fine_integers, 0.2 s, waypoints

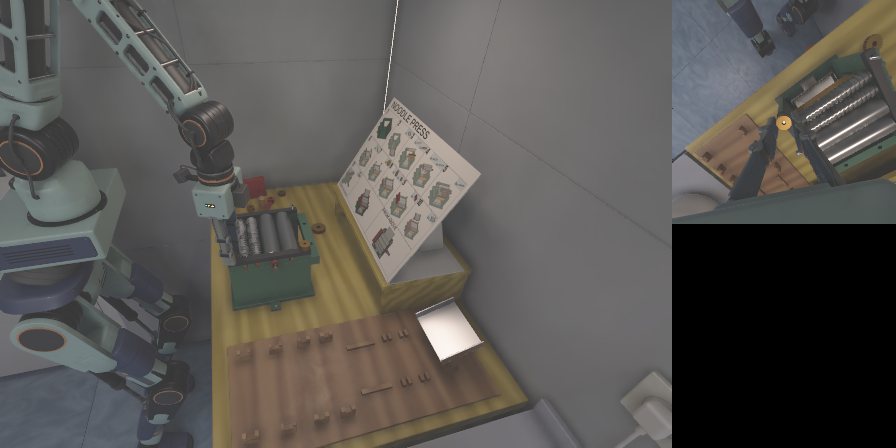R 364 -182 175, 0 0 -100, 37 93 0, 24. Base. Camera 403 -780 700, 24 75 -62, 96 -28 4
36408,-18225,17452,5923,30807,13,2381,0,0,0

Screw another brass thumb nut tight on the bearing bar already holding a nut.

36315,-18244,17454,5973,30801,14,1298,-1,-14,0
